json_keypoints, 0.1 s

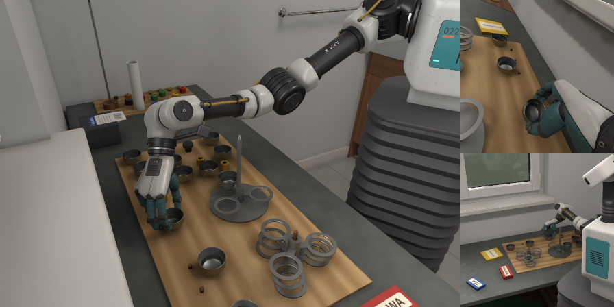R 616 -446 820, -4 17 -98, 96 27 0, 50, tips 15 14 125, 24 78 125, 6 79 125, -10 40 66, -21 39 60. Base. Camera 1007 -39 1320, -72 -46 -52, -53 85 0
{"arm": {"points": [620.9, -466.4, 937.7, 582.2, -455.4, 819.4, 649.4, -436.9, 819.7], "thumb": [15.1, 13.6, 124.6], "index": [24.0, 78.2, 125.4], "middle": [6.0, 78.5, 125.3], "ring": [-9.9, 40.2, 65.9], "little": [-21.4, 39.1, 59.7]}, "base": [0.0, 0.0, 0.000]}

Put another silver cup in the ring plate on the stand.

{"arm": {"points": [621.0, -466.4, 937.7, 591.0, -453.1, 819.4, 640.8, -439.4, 819.6], "thumb": [18.1, 48.7, 115.6], "index": [22.0, 62.2, 122.4], "middle": [6.0, 65.5, 121.3], "ring": [-9.9, 40.2, 63.1], "little": [-20.5, 39.1, 56.8]}, "base": [0.0, 0.1, 0.000]}
